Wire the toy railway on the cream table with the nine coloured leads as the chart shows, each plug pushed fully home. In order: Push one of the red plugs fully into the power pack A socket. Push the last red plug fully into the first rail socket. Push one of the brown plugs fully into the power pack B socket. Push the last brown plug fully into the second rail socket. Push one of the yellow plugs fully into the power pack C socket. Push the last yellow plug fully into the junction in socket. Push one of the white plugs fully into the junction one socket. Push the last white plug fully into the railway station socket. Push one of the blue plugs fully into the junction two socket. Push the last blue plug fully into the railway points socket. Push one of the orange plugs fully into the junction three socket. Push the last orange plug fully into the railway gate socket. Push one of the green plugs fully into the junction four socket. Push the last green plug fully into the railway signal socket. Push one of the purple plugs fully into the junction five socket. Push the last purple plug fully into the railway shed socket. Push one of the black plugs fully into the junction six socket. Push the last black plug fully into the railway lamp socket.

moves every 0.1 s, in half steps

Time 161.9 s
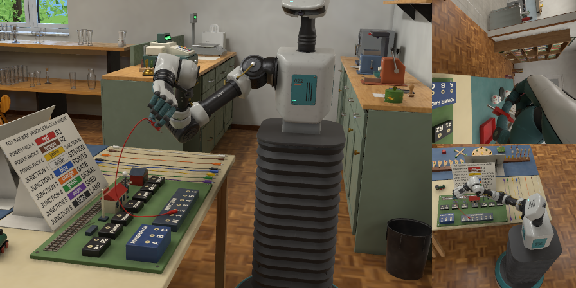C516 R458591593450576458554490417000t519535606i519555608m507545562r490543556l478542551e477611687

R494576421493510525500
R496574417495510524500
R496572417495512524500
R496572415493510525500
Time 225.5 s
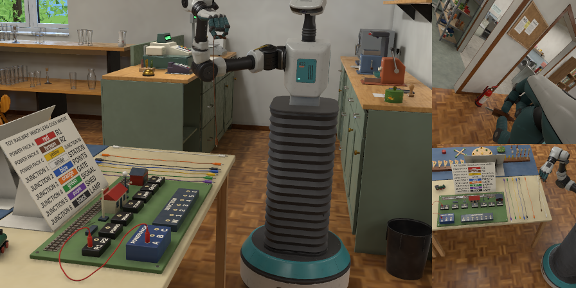C516 R507539754527592470560460430001t518534607i519555608m507546563r490543556l478541551e490574819

B550500500
B552500500
B552501500
B554501500
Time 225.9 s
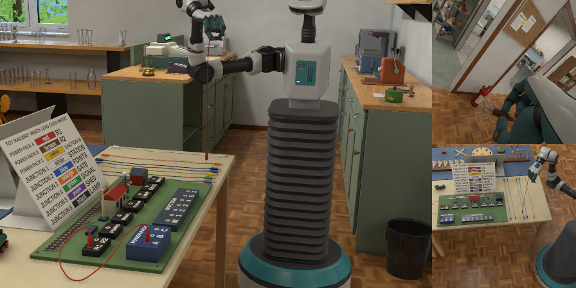C516 R503539733527592470560460430001t518534607i519555608m507546563r490543556l478541551e486574799

B555500500
B556500500
B557500501
B557500501
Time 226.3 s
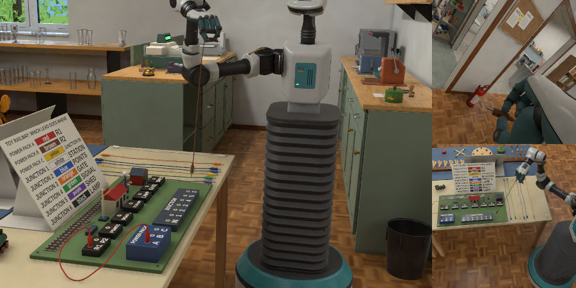C516 R499538711527592470560460430001t518534607i519555608m507546563r490543556l478541551e482574777

B557500500
B557500500
B556500500
B555500500
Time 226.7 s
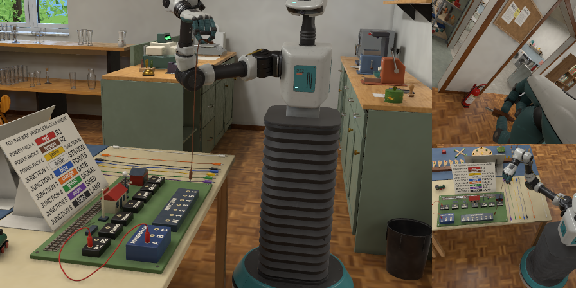C516 R494539688527592470560460430001t518534607i519555608m507546563r490543556l478541551e477574754

B554500500
B553500501
B552500501
B551500500
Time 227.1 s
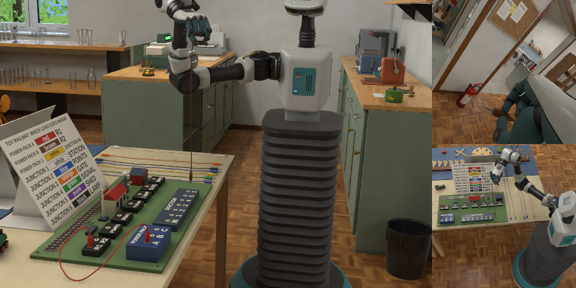C516 R490538667527592470560460431001t518534607i519555608m507546563r490543556l478541551e473574732

B549500500
B547500500
B545500500
B542500500
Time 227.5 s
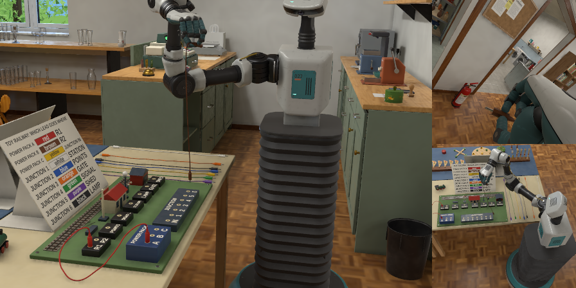C516 R487539648527592471560460430001t518534607i519555608m507546563r490543556l478541551e470574713

B538500500
B536500500
B533500500
B531500500
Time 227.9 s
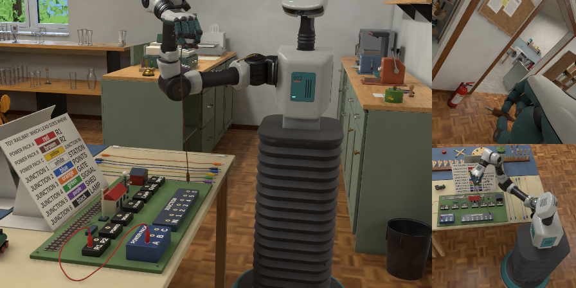C516 R484538634527592470560460431001t518534607i519555608m507546563r490543556l478541551e467574699

B527500500
B523500500
B519500500
B516500500
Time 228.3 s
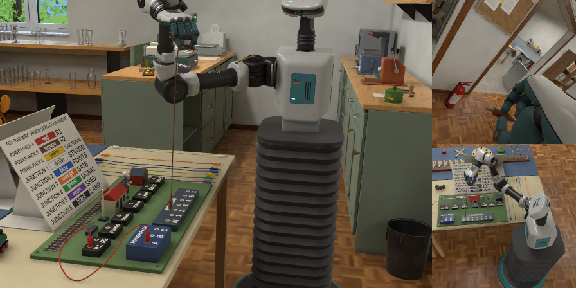C516 R482539625527592471560460431001t518534607i519555608m507546563r490543556l478541551e465574689

B513500500
B510500500
B506500500
hold
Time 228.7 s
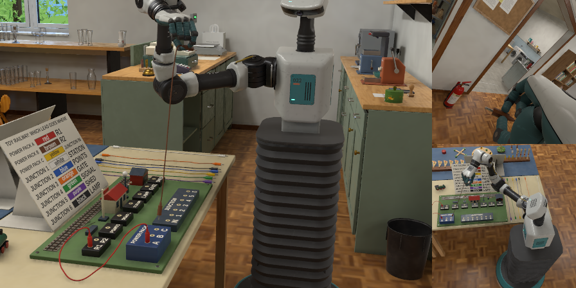C516 R481539621527592471560460430001t518534607i519555608m507546563r490543556l478541551e464574685

hold
hold
hold
hold
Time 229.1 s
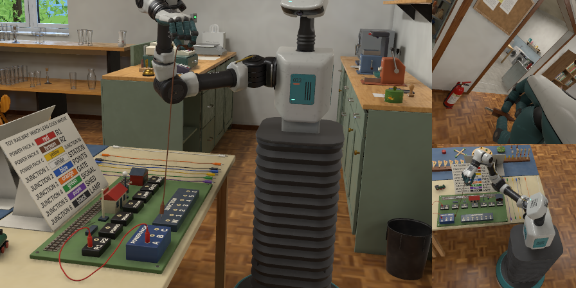C516 R481538622527592470560460431001t518534607i519555608m507546563r490543556l478541551e464574685

hold
hold
hold
hold
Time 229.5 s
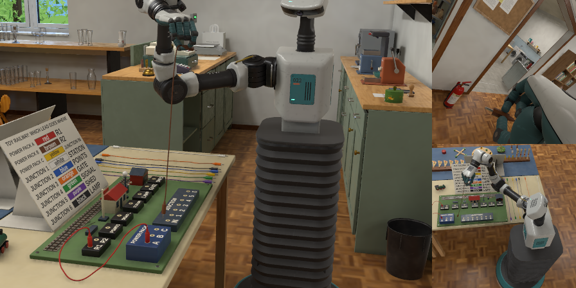C516 R481539622527592470560460431001t518534607i519555608m507546563r490543556l478541551e464574684

hold
hold
hold
hold
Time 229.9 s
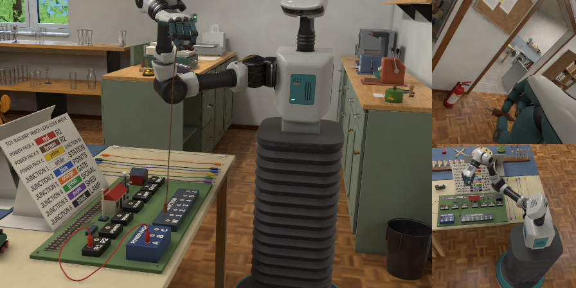C516 R481539622527592470560460431001t518534607i519555608m507546563r490543556l478541551e464574684

hold
hold
hold
hold
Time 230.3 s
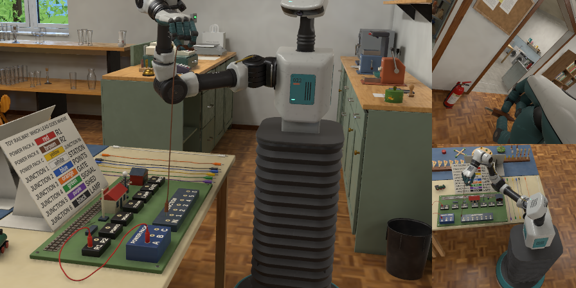C516 R481539622527592470560460431001t518534607i519555608m507546563r490543556l478541551e464574684

hold
hold
hold
hold
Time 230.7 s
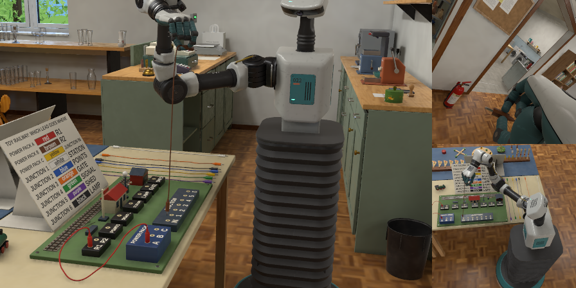C516 R481539622527592470560460431001t518534607i519555608m507546563r490543556l478541551e464574684

hold
hold
hold
Rt501508497i501492495
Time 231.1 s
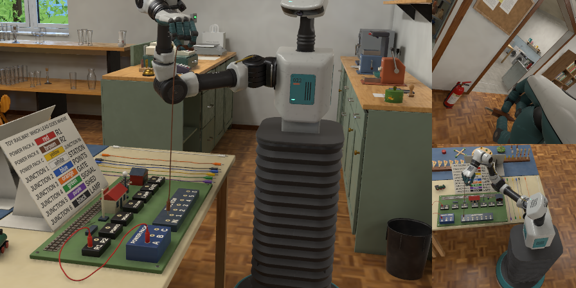C516 R481539622527592470560460431001t518534607i519555608m507546563r490543556l478541551e464574684

hold
hold
hold
hold
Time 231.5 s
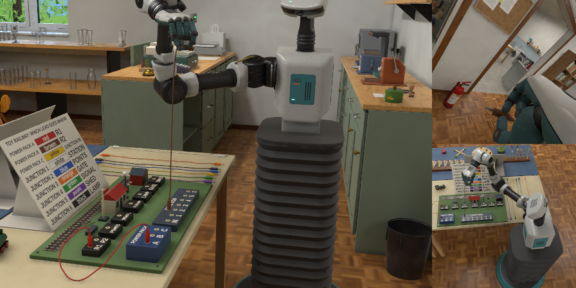C516 R481539622527592470560460431001t519534607i519555608m507546563r490543556l478541551e464574684

hold
hold
hold
hold
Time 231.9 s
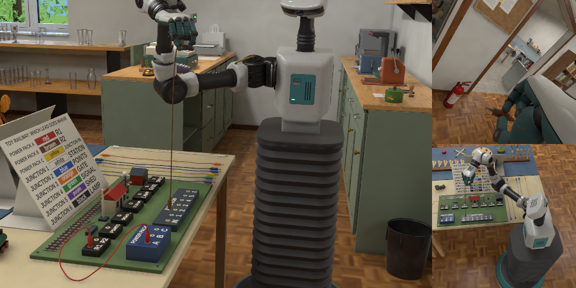C516 R481539622527592470560460431001t519534607i519555608m507546563r490543556l478541551e464574684

hold
hold
hold
hold
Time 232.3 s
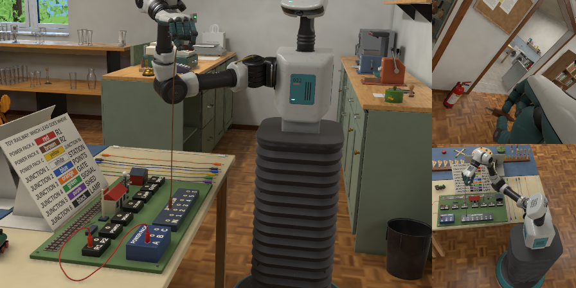C516 R481539622527592470560460431001t519534607i519555608m507546563r490543556l478541551e464574684

hold
hold
hold
hold
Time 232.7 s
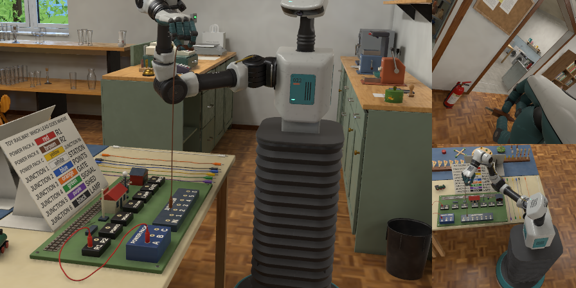C516 R481539622527592470560460431001t519534607i519555608m507546563r490543556l478541551e464574684

hold
hold
hold
hold
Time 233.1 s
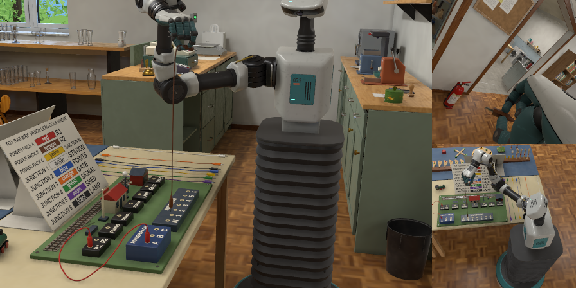C516 R481539622527592470560460431001t519534607i519555608m507546563r490543556l478541551e464574684

hold
hold
hold
hold
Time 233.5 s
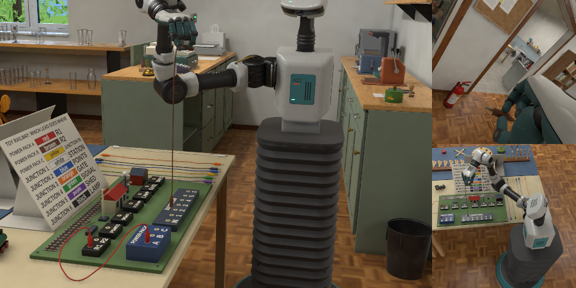C516 R481539622527592470560460431001t519534607i519555608m507546563r490543556l478541551e464574684

hold
hold
hold
hold
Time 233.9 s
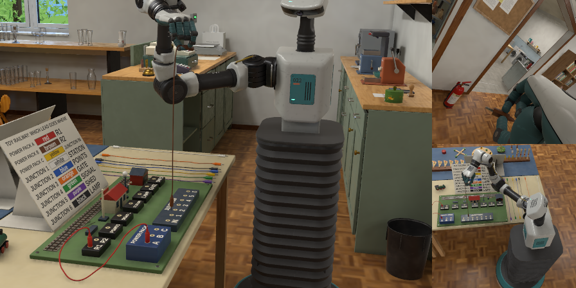C516 R481539622527592470560460431001t519534607i519555608m507546563r490543556l478541551e464574684

hold
hold
hold
hold
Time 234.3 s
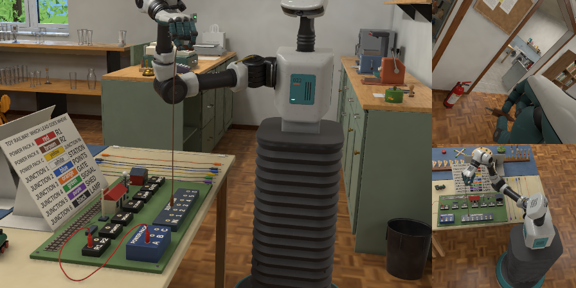C516 R481539622527592470560460431001t519534607i519555608m507546563r490543556l478541551e464574684

hold
hold
hold
hold
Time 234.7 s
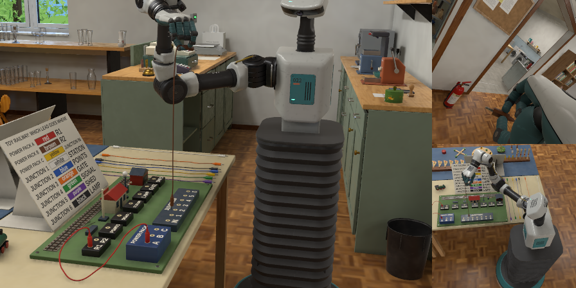C516 R481539622527592470560460431001t519534607i519555608m507546563r490543556l478541551e464574684

hold
hold
hold
hold
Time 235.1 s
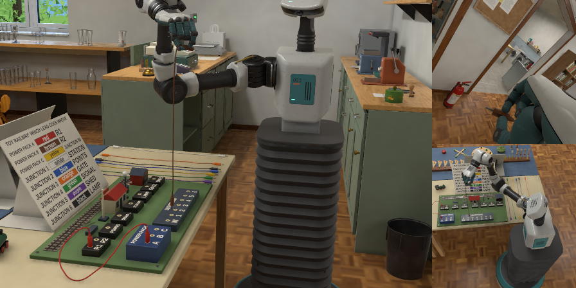C516 R481539622527592470560460431001t519534607i519555608m507546563r490543556l478541551e464574684

R502500501499500502500
R493516495499502508500
R484536487497506514500
R473558477493510523500
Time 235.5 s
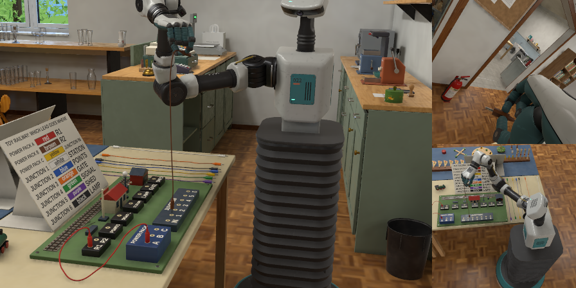C516 R479542620522593469561463430001t519534607i519555608m507546563r490543556l478541551e464576686

R467572470493514529500
R466580465491516533500
R469580462491516535500
R471580463490514537500t500508496
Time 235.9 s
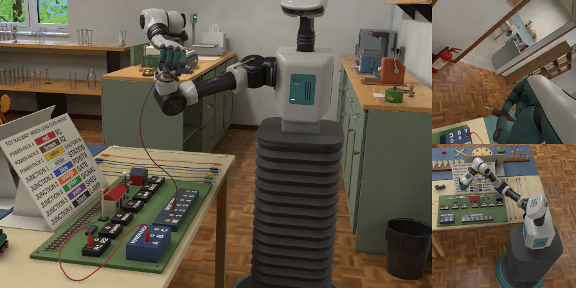C516 R470561612495592462560473425001t519534607i519555608m507546563r490543556l478541551e463585691

R471580463492514538500t500509495i502490493
R469582462492516538500t500508496i502491494
R470584461490516537500t501509496
R473588453490516537500t501511495i502489493
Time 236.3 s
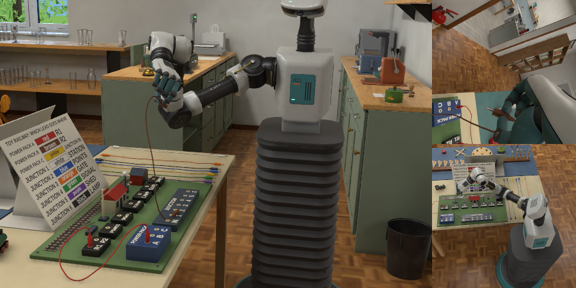C516 R462578604467585459558483420001t518535607i519555608m507546563r490543556l478541551e467598693

R476590446490516537500t501513493i503488491
R483588438491514533500t501514493i502486490
R487588433492514531500t502516491i502485488
R493586429493512529500t502516491i503484488
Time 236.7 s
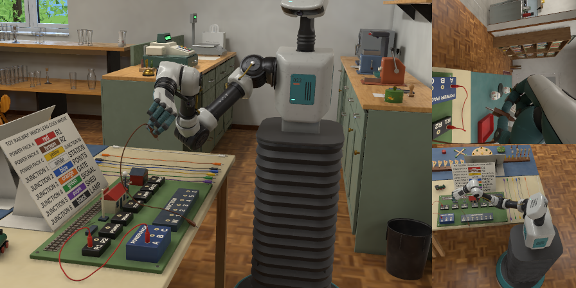C516 R457596591446573458553491415000t518535606i519555608m507546563r490543556l478541551e483615685

R496588426493512529500
R497586424493512529500
R498586422494512528500
R500584423492512527500
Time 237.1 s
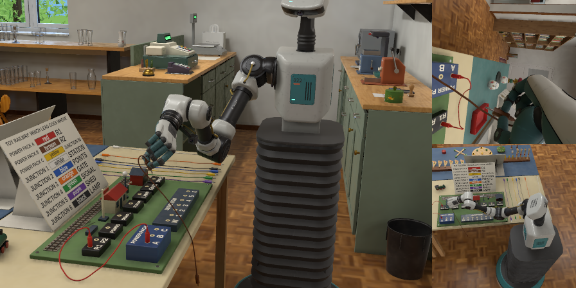C516 R456612577432561460548496412000t518535606i519555608m507546563r490543556l478541551e502624676

R500586423492512527500
R503592431493510525500
R510594440494508521500
R520594460495504513500
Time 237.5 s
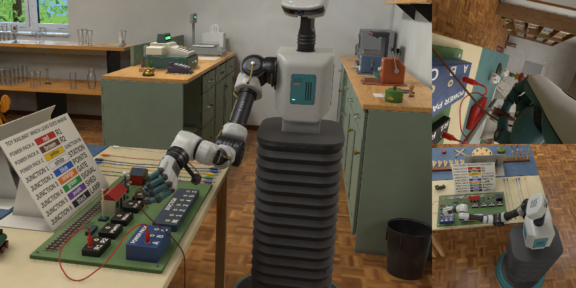C516 R455633562419546464541501409000t518535606i520555608m507546563r490543556l478541551e515626671

R523584479
R517570494
R511550500t502514493i502485490
R504528501t502510496i502489493
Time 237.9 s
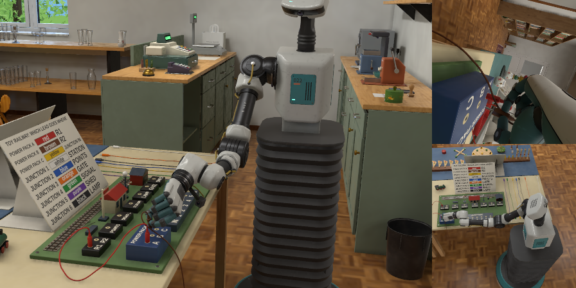C516 R458647561418545464541500409000t518535606i519555608m507546563r490543556l478541551e519628671

Rt502507497i501492494
R502496501t501507497
hold
Ri502492495
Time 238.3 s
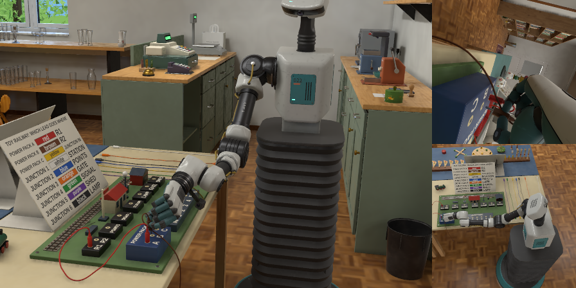C516 R458647560418545463541500409001t518535606i519555608m507546563r490543556l478541551e519628671

hold
R502494501
hold
hold
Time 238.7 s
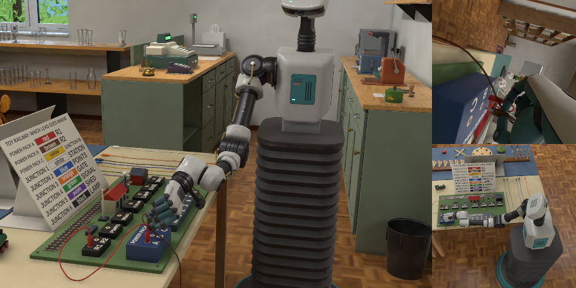C516 R458647560418545463541500409001t518535606i520555608m507546563r490543556l478541551e519628671

hold
hold
hold
hold
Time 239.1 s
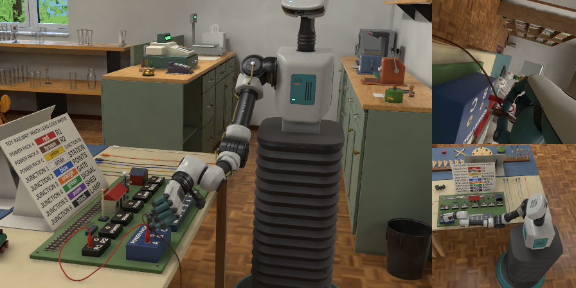C516 R458647560418545463541500409001t518535606i520555608m507546563r490543556l478541551e519628671

hold
hold
hold
hold
